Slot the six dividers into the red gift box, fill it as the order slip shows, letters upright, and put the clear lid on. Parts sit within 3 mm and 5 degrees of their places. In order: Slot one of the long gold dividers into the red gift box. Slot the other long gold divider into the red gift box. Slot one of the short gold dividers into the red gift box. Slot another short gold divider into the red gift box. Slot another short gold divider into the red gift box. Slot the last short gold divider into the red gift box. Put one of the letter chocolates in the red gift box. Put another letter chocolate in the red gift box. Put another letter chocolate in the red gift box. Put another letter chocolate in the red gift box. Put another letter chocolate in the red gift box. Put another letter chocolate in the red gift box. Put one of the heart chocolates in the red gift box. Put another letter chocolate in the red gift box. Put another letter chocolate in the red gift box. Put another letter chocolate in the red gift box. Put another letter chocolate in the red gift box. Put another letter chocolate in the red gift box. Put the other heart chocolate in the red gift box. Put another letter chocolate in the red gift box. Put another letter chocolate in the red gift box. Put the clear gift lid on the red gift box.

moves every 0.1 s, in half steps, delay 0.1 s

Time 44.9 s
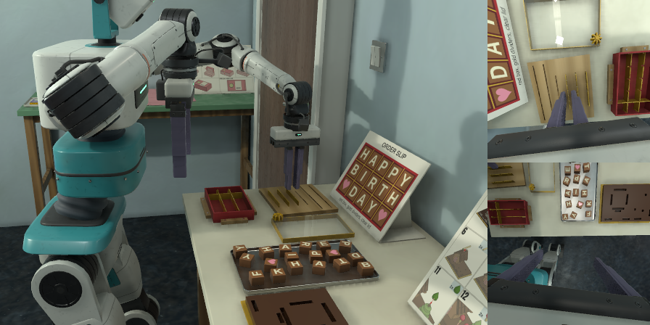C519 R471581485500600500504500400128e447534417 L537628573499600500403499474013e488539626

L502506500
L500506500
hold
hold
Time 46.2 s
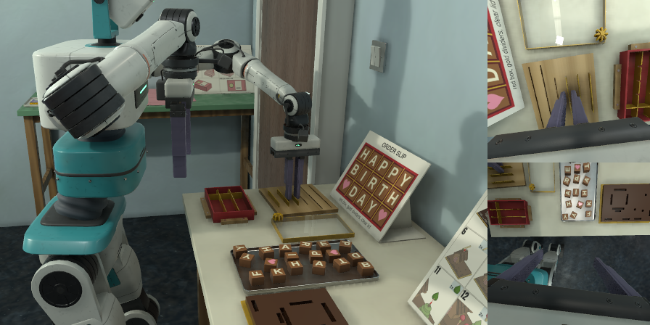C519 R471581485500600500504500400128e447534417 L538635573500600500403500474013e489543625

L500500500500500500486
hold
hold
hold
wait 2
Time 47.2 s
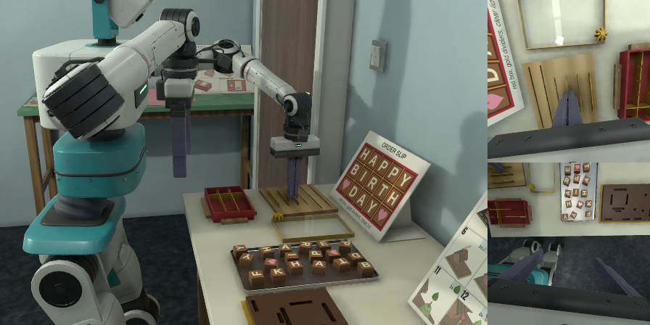C519 R471581485500600500504500400128e447534417 L538635573500600500403500474001e489543625

L500464500500498500500
L496456499500496500500
L479466497500482500500
L459484494500462500500
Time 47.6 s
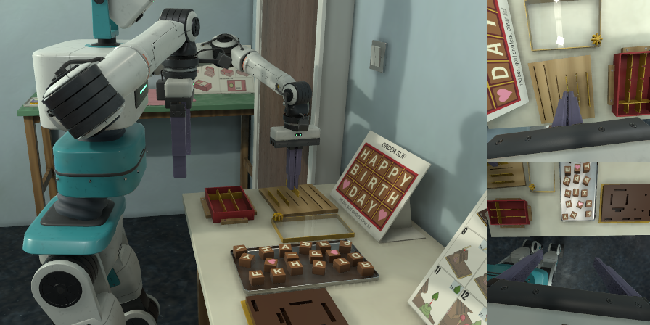C519 R471581485500600500504500400128e447534417 L536627573500600500405500468001e488538627

L438496490500440500500
L420500489500424502500e486462518
L411500486500416502500
L409498486500414500500
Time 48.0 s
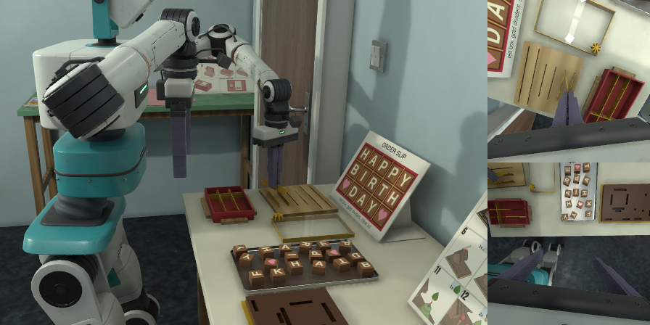C519 R471581485500600500504500400128e447534417 L522626571500600500429500430001e486533630

L409500486500414500500
L409500486498414502500
L413502488498418502500
L424502488500426502500e492466485
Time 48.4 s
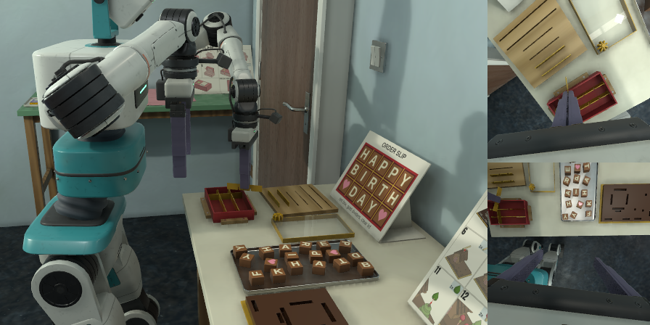C519 R471581485500600500504500400128e447534417 L499626568501600499494500400001e482523632

L448502491500450502500
L473504496500472502500
L488508500
L498510500
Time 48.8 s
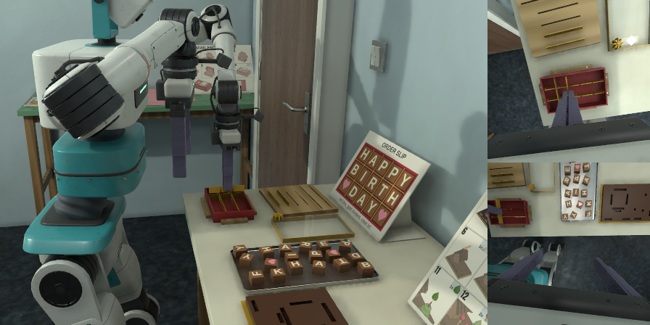C519 R471581485500600500504500400128e447534417 L491627567500600500519500402001e481519630

L500508500500500500500
L500506498
L500504498
hold
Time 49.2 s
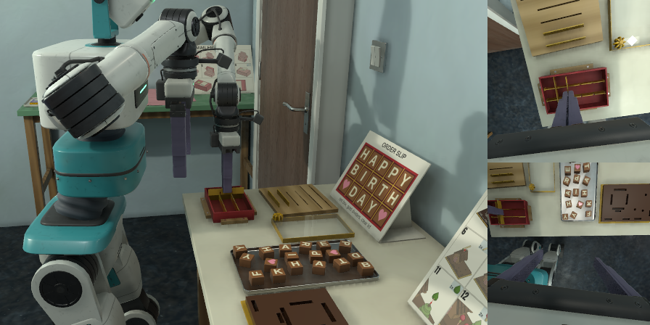C519 R471581485500600500504500400128e447534417 L491628566500600500520500402001e482520629

hold
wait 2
L502504502
L504508501
L502516502500498500500
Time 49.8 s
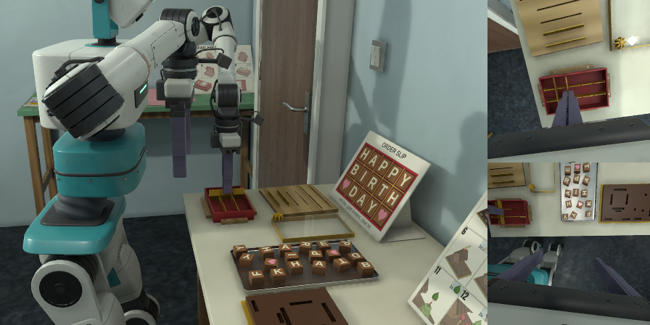C519 R471581485500600500504500400128e447534417 L492629566500600500520500402001e482521629

L500522500
L500524500
L500524500
L500518500
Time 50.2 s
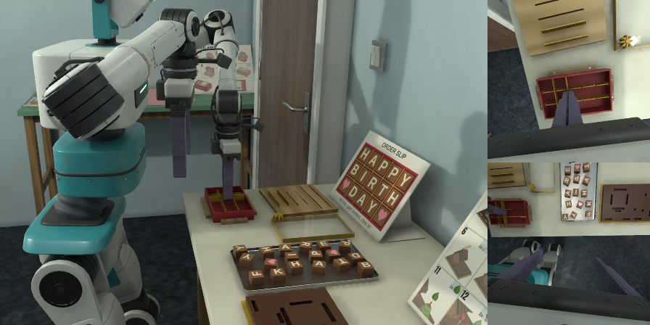C519 R471581485500600500504500400128e447534417 L492634567500600500520500402001e484523628

L500510500
L500504500
hold
hold
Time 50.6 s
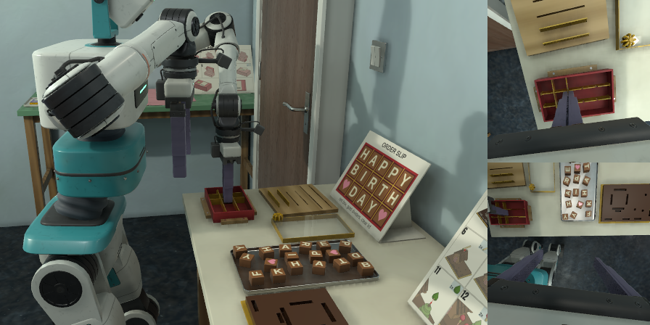C519 R471581485500600500504500400128e447534417 L492636567500600500520500402001e484524627

L500500500500500500512
hold
hold
hold
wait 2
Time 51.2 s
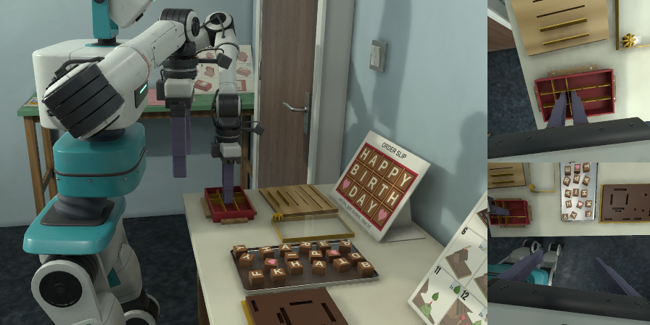C519 R471581485500600500504500400128e447534417 L492636567500600500520500402013e484524627

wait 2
L500490500
L500480500
L500468500
L504462501500504500500
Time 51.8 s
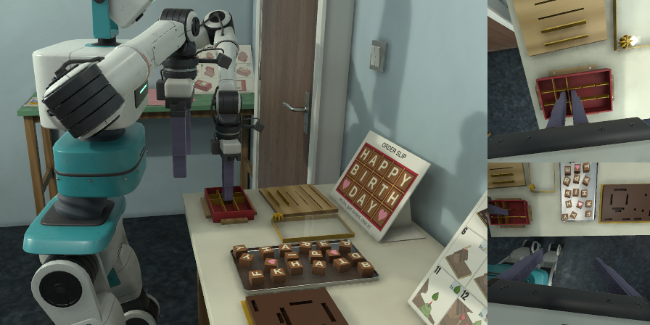C519 R471581485500600500504500400128e447534417 L492631566500600500520500402013e483522629

L516472502500520500500
L535486503500538500500
L553496507500558500500
L570500508500576500500
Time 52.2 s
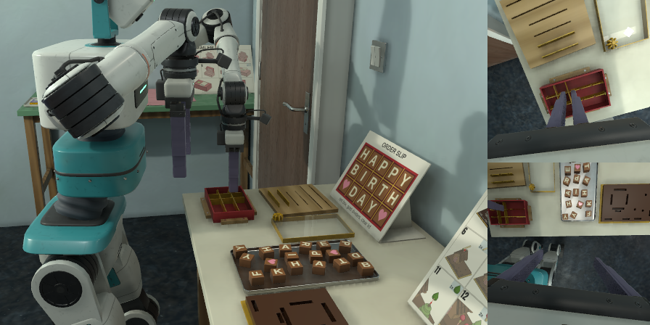C519 R471581485500600500504500400128e447534417 L499627567500600500492500400013e483524631

L576502510500584500500e508528503
L576500510500586500500
L576500510500588498500
L574500510500586498500
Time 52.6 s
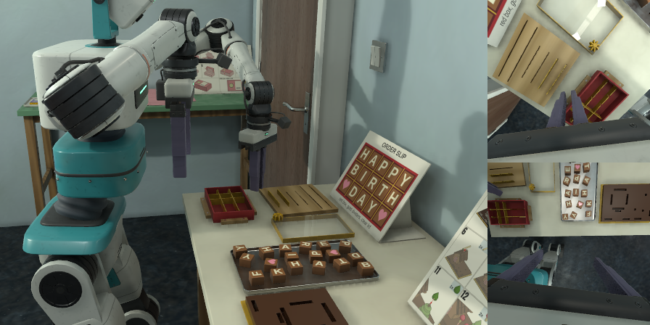C519 R471581485500600500504500400128e447534417 L516627569499600500433499426013e485531631

L572502508500582498500
L566502507500574498500
L543502506500552498500
L523502503500528500500
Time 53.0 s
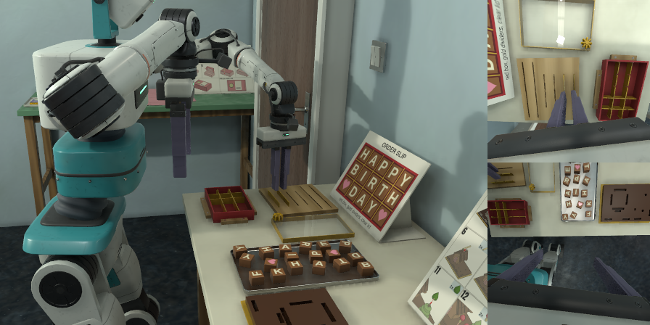C519 R471581485500600500504500400128e447534417 L530628571499600500405499469013e487537629

L510506501500512500500
L504508499
L500506500
L500504500
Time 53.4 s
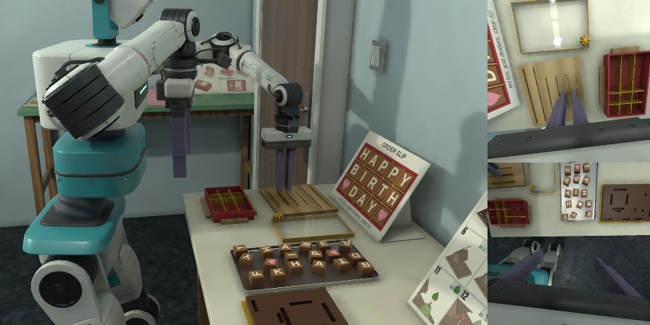C519 R471581485500600500504500400128e447534417 L531629571499600500403499475013e488538628

hold
L500502500
hold
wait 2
L500504500
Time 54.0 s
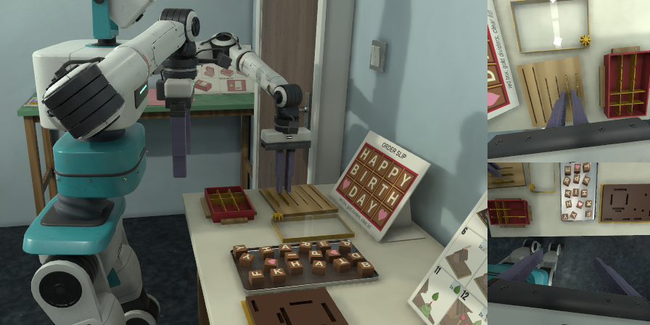C519 R471581485500600500504500400128e447534417 L531630571499600500403499474013e488539628

L500510500
L500520500
L502528500
L500524500
